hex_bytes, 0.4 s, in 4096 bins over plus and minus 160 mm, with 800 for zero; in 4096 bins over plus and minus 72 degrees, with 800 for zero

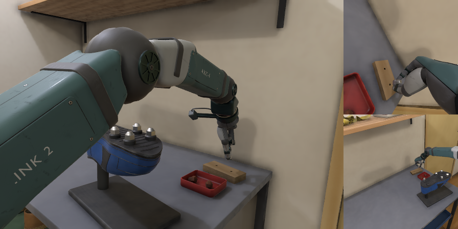R 187 245 722, 16 99 -6, 35 0 94, 5, tips 15 32 124, 16 60 125, 7 45 63. Base. Camera 328, 1 17 98, 100 -4 0

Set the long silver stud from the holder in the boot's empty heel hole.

B0D55056A7EB7FF77EFFF800800800800800800800800800800800800
